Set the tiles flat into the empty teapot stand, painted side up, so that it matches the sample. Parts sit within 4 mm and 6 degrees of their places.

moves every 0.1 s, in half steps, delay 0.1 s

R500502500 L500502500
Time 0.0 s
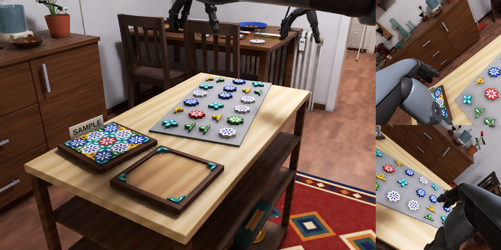C526 R595562543499600500416499555096t517487622i529606624m506607625r482607621e679463497 L507543493501600501583500444096t517513622i529394623m506393625r482393621e510505391

B502500505
B507500517
B513500534
R492504499 L492506497 B519501551
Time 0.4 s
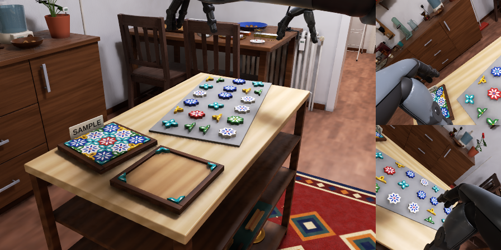C526 R587562542499600500414499551096t517487622i529606624m506607625r482607621e672463500 L502542489500600501585500448096t517513622i529394623m506393625r482393621e509505387

B524501562
R492502497 B527502569
B528502570
L502500498 B527502569
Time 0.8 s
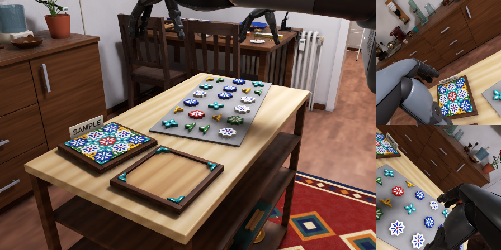C526 R549562536499600500406500533096t517487622i529606623m506607625r482607621e642463512 L476543467501600501594500466096t517513622i529394623m506393625r482393621e504505369

B524502560
B520501550
B515501535
L504500503 B508500519
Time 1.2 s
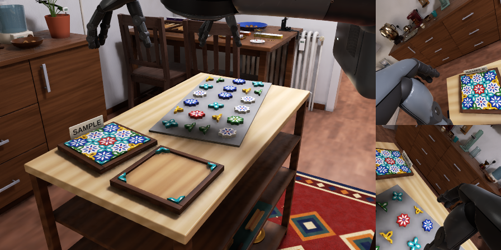C526 R522562527500600500402500518096t517487622i529606623m506607625r482607621e617463517 L460543447501600501598500480096t517513622i529394623m506393625r482393621e504505354

R506502503
L509498505
hold
hold
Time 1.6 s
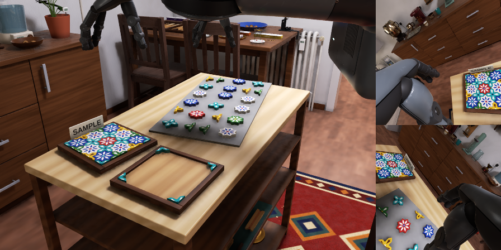C526 R522562527499600499402499518096t517487622i529606623m506607625r482607621e616463518 L461542447500600501598500481096t517513622i529394623m506393625r482393621e504505354

hold
hold
hold
hold
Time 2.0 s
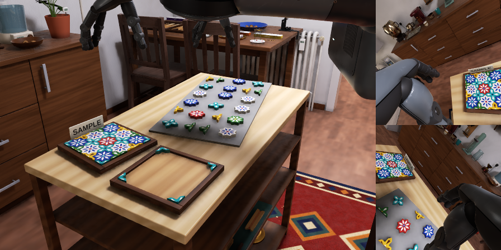C526 R521562526499600500402500517096t517487622i529606623m506607625r482607621e616463518 L460543447500600501598500481096t517513622i529394623m506393625r482393621e504505354

hold
Rm500493500r500499500
Rm500467495r502480501
Rm500445474r504449488
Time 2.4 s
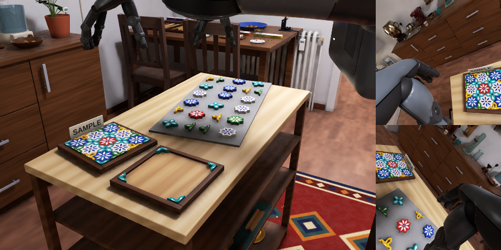C526 R521562526499600500402499517096t517487622i529606623m506594624r483601622e616463518 L460543447500600501598500481096t517513622i529394623m506393625r482393621e504505354

Ri500499500m500450458r505438458
Rm500473462r503459449
Rm500492479r500486462
Rm500497492
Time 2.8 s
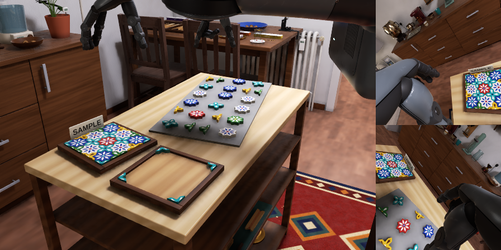C526 R521562526499600500402499517071t517487622i529605624m506544580r487540572e616463518 L461542447500600501598500481096t517513622i529394623m506393625r482393621e504505354

Rm500499495r500500495
L502502498
L504500483500496500500
Rr500500499 L507498463500490500500
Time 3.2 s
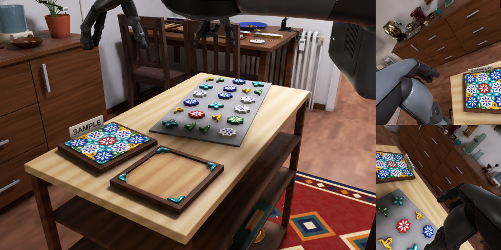C526 R521562526499600500402499517071t517487622i529605624m506543576r487540567e616463518 L461543446500600501598500482096t517513622i529394623m506393625r482393621e504505353

L513496434500484500500
L517494405500478500500
L522490376500470500500
L527488353500464498500
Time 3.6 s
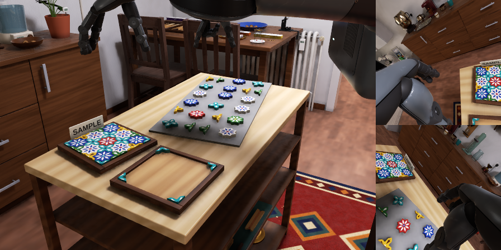C526 R521562527499600499402500517071t517487622i529605624m506543575r487540567e616463518 L463541430500600501600500495096t517513622i529394623m506393625r482393621e506504343

L530486334500460498500
L534486322498456498500
L535484314498454498500
L535484314498454498500
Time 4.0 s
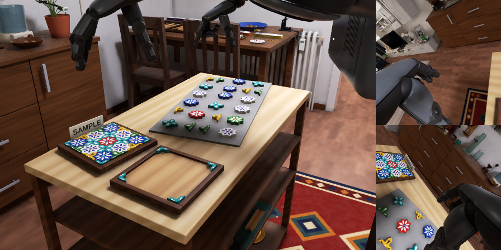C526 R521562526499600499402499517071t517487622i529605624m506543575r487540567e616463518 L470537389499600501595500530096t517513622i529394623m506393625r482393621e526498312

L535484314498454498500
L534484318498454498500
L532484330500458498500
L530486347500462498500
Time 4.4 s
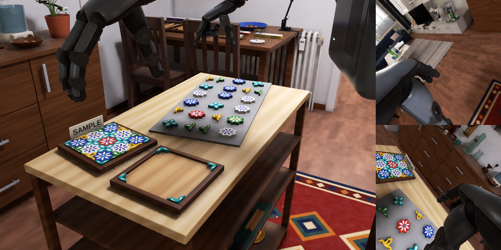C526 R521562526499600499402499517071t517487622i529605624m506543575r487540567e616463518 L477534350499600501581500559096t517513622i529394623m506393625r482393621e556489296

L524490368498466498500
L519492390498472498500
L514494421498480498500
L509498450498488500500
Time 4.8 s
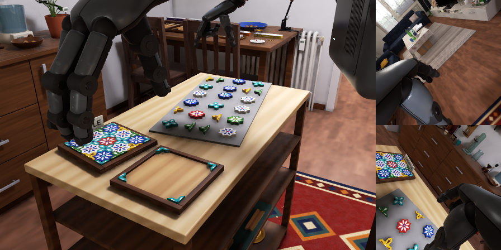C526 R521562526499600499402499517070t517487622i529605624m506543575r487540567e616463518 L481532328500600500568500574096t517513622i529394623m506393625r482393621e571484296

L505500475498494500500
hold
hold
L500502500500500500500
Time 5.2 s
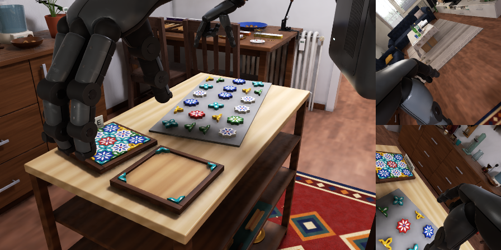C526 R521562526499600500402499517071t517487622i529605624m506543575r487540567e616463518 L482531324500600500565500576096t517513622i529394623m506393625r482393621e576483296

hold
R497502504498502502500
R490504515495508509500
R482508533492516515500e510518515
R479516555491524521500e509528523
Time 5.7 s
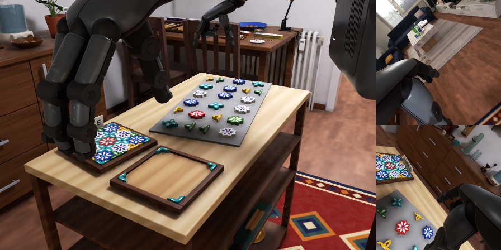C526 R520562528497600498402497520071t517487622i529605624m506543575r487540567e617465519 L482531323500600500565500576096t517513622i529394623m506393625r482393621e576483296

R484528579491534521500
R501550597494544517500
R522572606497548508500e503548536
R544594605501550496500e503554536
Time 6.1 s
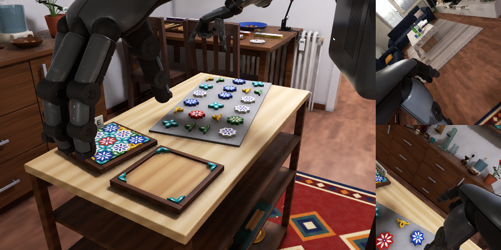C526 R517568543482598494411486543070t517487622i529605624m506543575r487540567e618473526 L482531323500600500565500576096t517513622i529394623m506393625r482393621e576483296

R565608592502548484500e496548531
R578608570503540475500e491538523
R575592548503530475500e492528517
R558566526503520479500e495518511
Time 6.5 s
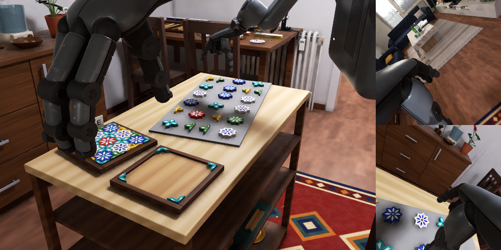C526 R531591564492600499431496572070t517487622i529605624m506543575r487540567e616485534 L482531324500600500565500576096t517513622i529394623m506393625r482393621e576483296

R534536512502512488500
R514514502
R502504500
hold
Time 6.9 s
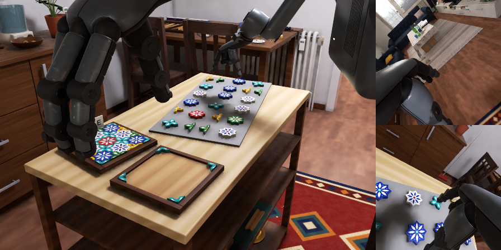C526 R538597567500600500436500577070t517487622i529605624m506543575r487540567e616487535 L482531323500600500565500576096t517513622i529394623m506393625r482393621e576482296

hold
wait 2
R502504500
R502506500
hold
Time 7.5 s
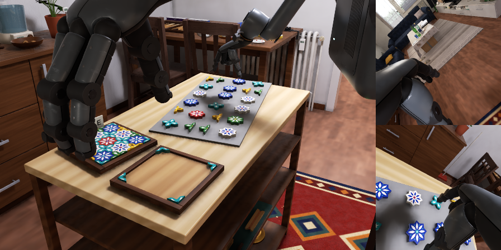C526 R538598567500600500436500577070t517487622i529605624m506543575r487540567e616487535 L482531323500600500565500576096t517513622i529394623m506393625r482393621e576483296

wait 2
Rt500504501i499491501
R503504504t500510502i499485502
R506512515500504500500t500510501i499485497
R510522527498508500500t500511500i499487491
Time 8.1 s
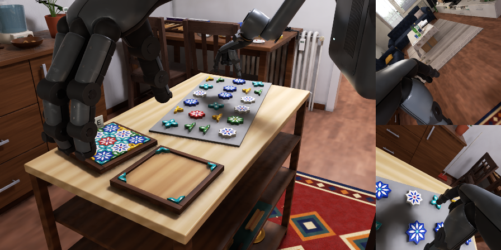C526 R538598567500600500436500577058t517494623i528593625m506543575r487540567e615487535 L482531323500600500565500576096t517513622i529394623m506393625r482393621e576483296

R516536546498514500500t500511495i499488485
R520546562500518502500t500513488i500496493
R521548566500518502500t500512485i500497493
R523548564500518502500t500505497i500498499m500500499
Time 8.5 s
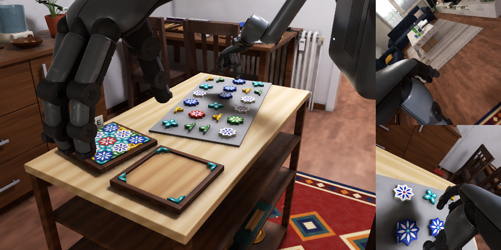C526 R541604576499600499444500583037t517508619i527579612m506543575r487540567e613491537 L482531323500600500565500576096t517513622i529394623m506393625r482393621e576483296

R519538552500514502500t500497502i500499498
R513528537500510500500t500500498
R509516523502506500500t500503497i500498499
R504510512502504500500t500501497i500500499
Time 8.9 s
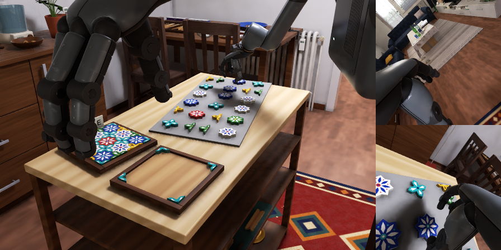C526 R545613588499600499453500588032t517513612i527578610m506543575r487540567e609498540 L482531324500600500565500576096t517513622i529394623m506393625r482393621e576482296

Ri500499499
R500502500t500502500i500497499m500500499r500500499
Rt500500499i500499500m500500501r500501500
Rt500501497i500501500m500500501
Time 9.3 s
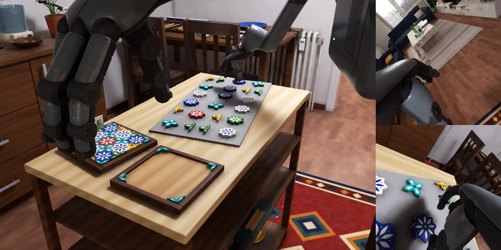C526 R545613589499600500454500589029t517514611i527576609m506543574r487540566e608498540 L482531323500600500565500576096t517513622i529394623m506393625r482393621e576483296

R500506500r500500501
R497526496
R497546494
R497544494
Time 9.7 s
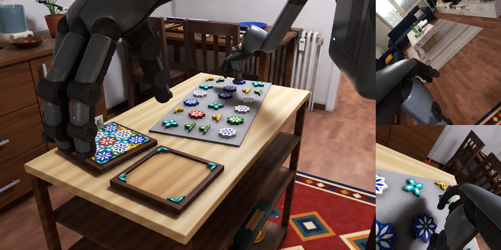C526 R544617588499600500454500589029t517515608i527578609m506543575r487540567e607502541 L482531323500600500565500576096t517513622i529394623m506393625r482393621e576483296

R497530496
R500518498
R502518498
hold
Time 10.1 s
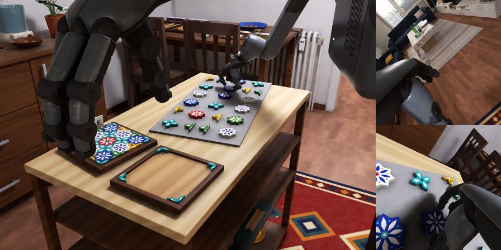C526 R544622588499600499454500589029t517515608i527578609m506543575r487540567e605504542 L482531324500600500565500576096t517513622i529394623m506393625r482393621e576483296

hold
hold
Rt500505500i500495500
R500502500
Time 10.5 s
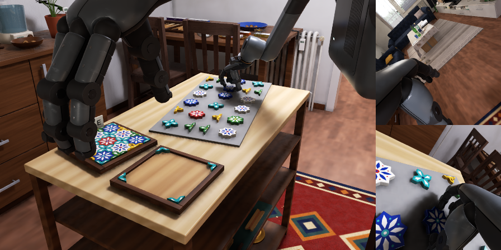C526 R544623588499600500454500589028t517516608i527576609m506543575r487540567e605505542 L482531323500600500565500576096t517513622i529394623m506393625r482393621e576483296

Ri500495500
Rt500500499i500499499
Rt501503499i500497499m500500498r500500498
Rt501506499i500494498m500500497r500500497
R500496500m500500497r500500497
R500486498500498500500t501507499i500493498m500500497r500500497
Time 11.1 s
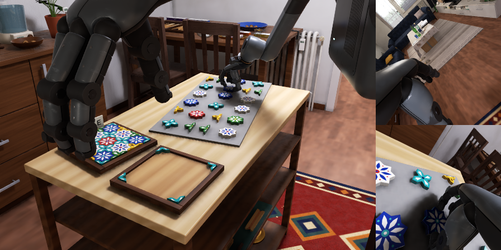C526 R544623587499600500454500589026t517517608i527575609m506544572r487540564e605505542 L482531323500600500565500576096t517513622i529394623m506393625r482393621e576483296

R496476488502492500500m500500497r500500497
R490470473502484500500m500500497r500500497
R481468452500472500500m500500497r500500497
R472470429498458500500
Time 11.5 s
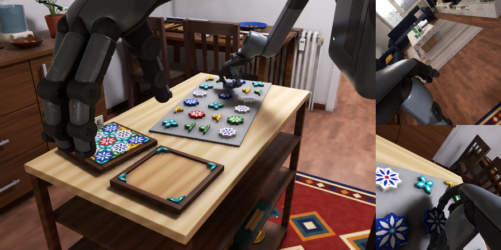C526 R542616582499600501444499583026t517517608i527575609m506544569r487540561e608500541 L482531324500600500565500576096t517513622i529394623m506393625r482393621e576483296

R465480408498446498500m500500497r500501497
R459492389500436498500
R459500389500434500500m500500497r500501498
R465504404498444500500
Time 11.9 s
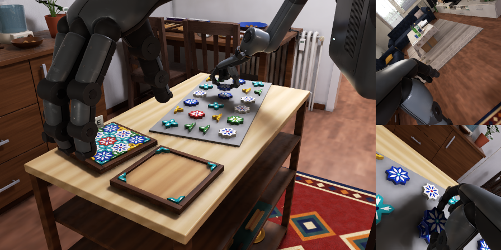C526 R533613560499600501414498551026t517517608i527575609m506544565r487541558e609497540 L482531323500600500565500576096t517513622i529394623m506393625r482393621e576483296

R471504419498452498500
R474504431498458498500m500501499r500501499
R484504454498472498500
R491504475498486500500
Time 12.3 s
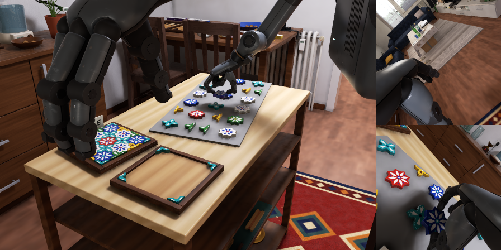C526 R529613546500600501403499524026t517517608i527575609m506544564r486542557e607498540 L482531323500600500565500576096t517513622i529394623m506393625r482393621e576483296

R492504483498492500500
R491506481498490500500e500502502
R493506479498488498500e502504502
R493502481498490500500e506502501
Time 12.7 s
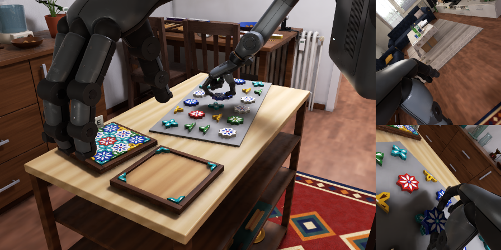C526 R527614542500600501401500517026t517517608i527575609m506545564r486543556e607499541 L482531323500600500565500576096t517513622i529394623m506393625r482393621e576483296

R496500486498492500500e508500501
R496500488498492500500e510502499
R496502486498490500500e539530503
R496502484496490503500e542532498
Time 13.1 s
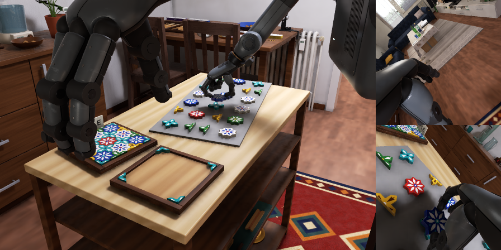C526 R526614539500600500401500512026t517517608i527575609m506545564r486543556e608501541 L482531323500600500565500576096t517513622i529394623m506393625r482393621e576482296

R498500486498490502500e540528499
R496496486500490502500e530518498
R494498489500490502500e514510498
R490502485500490500500e502510500
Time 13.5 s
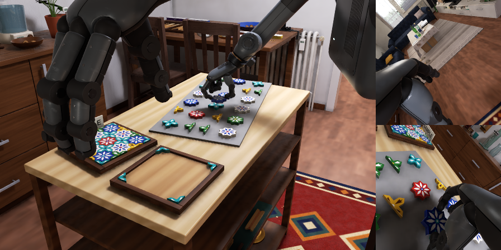C526 R526613537499600500400499505026t517517608i527575609m506545564r486543556e613506541 L482531323500600500565500576096t517513622i529394623m506393625r482393621e576483296

R490502485500492500500
R492502485500492500500
R489504467500482500500
R478504424500456500500
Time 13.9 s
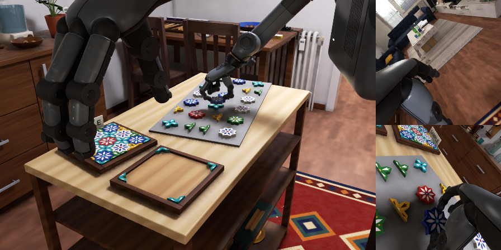C526 R524613533499600500400499498026t517517608i527575609m506545564r486543556e614508541 L482531324500600500565500576096t517513622i529394623m506393625r482393621e576483296

R467504387500436500500
R462502372498428500500
R464502370498426500500
R468502371498426500500
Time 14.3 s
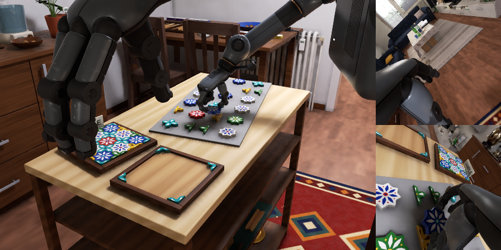C526 R518614510499600499411499454026t517517608i527575609m506545564r486543556e613522541 L482531323500600500565500576096t517513622i529394623m506393625r482393621e576483296

R470500371500426500500
R473500373500426500500
R475502372498426500500
R477502372498428500500
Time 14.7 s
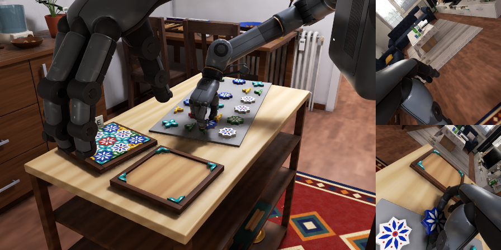C526 R512614482499600500449499414026t517517608i527575609m506545564r486543556e600540539 L482531324500600500565500576096t517513622i529394623m506393625r482393621e576483296

R478500370498428500500
R481500371498428498500
R483500377500430498500
R485500391500438500500
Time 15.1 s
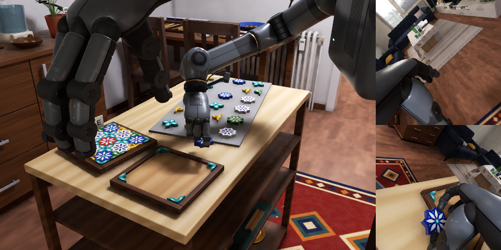C526 R507614451500600499508499400026t517517608i527575609m506545564r486543556e571554526 L482531323500600500565500576096t517513622i529394623m506393625r482393621e576483296

R488502409500450500500
R491508437500464500500 L500502502
R494512456498476500500
R497514476498486500500
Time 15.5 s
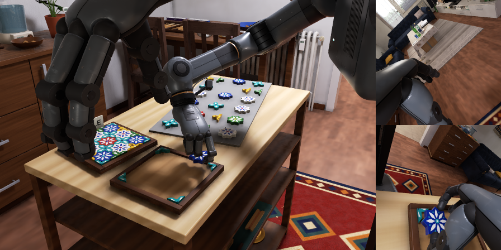C526 R505614437500600499535499406026t517517608i527575609m506545564r486543556e558557516 L482531323500600500565500576096t517513622i529394623m506393625r482393621e576483296

R498510488
R499506496500498502500
hold
L502502498
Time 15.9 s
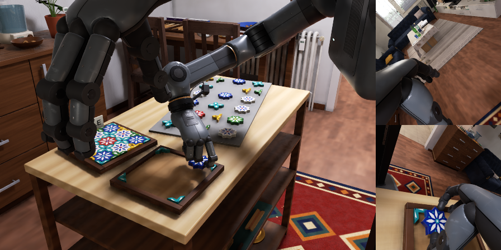C526 R505616434499600498540499408026t517517608i527575609m506545564r486543556e556558512 L482531324500600500565500576096t517513622i529394623m506393625r482393621e575483296

hold
hold
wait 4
R502508502502498500500
R503514504504498499500
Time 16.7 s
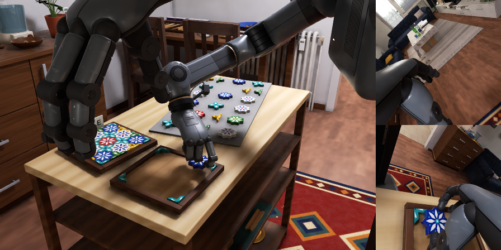C526 R505616434499600498540499408026t517517608i527575609m506545564r486543556e556558512 L482531323500600500565500576096t517513622i529394623m506393625r482393621e576483296

R503514504502498500500
R500510502
R500510500
R502512500
